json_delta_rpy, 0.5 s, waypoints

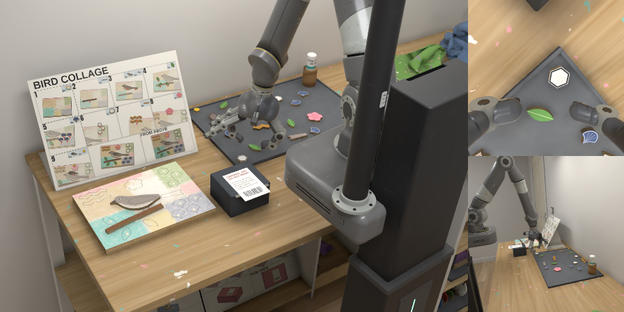R 453 18 59, 8 7 -99, 75 65 11, 49, tips 0 -37 159, 30 125 157, 0 35 161, -30 125 157. Base. Camera -720 960 1136, 64 -48 -60, -58 -81 3

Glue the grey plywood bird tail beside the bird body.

{"arm": {"position": {"x": -1.6, "y": -122.1, "z": 0.0}, "rotation": {"roll": -0.5, "pitch": 0.1, "yaw": -36.5}, "thumb": {"thumb_x": 0.0, "thumb_y": -0.1, "thumb_z": 0.8}, "index": {"index_x": 0.0, "index_y": 0.1, "index_z": -0.1}, "middle": {"middle_x": 0.0, "middle_y": 0.5, "middle_z": 0.0}, "ring": {"ring_x": 0.0, "ring_y": -1.1, "ring_z": 0.4}}, "base": {"forward": 0.2, "left": 0.0, "turn_left": 0.0}}
